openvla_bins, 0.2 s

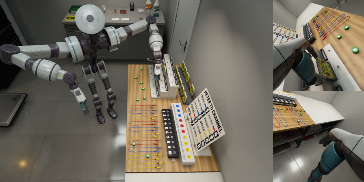R -424 119 1379, -2 68 73, 50 64 -58, 119, tips 21 -14 152, 30 130 154, 6 130 155. L 221 -122 1784, 14 69 71, -1 -72 69, 45, tips 21 -13 153, 21 -102 154, 9 -56 78. Base. Camera 2194, 1 -68 -73

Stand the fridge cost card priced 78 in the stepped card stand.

128 128 128 128 128 128 255 128 128 128 128 128 128 128 128 128 128 129 129 128 128 128 100 127 145 130 126 111 130 128 128 128 128 128 128
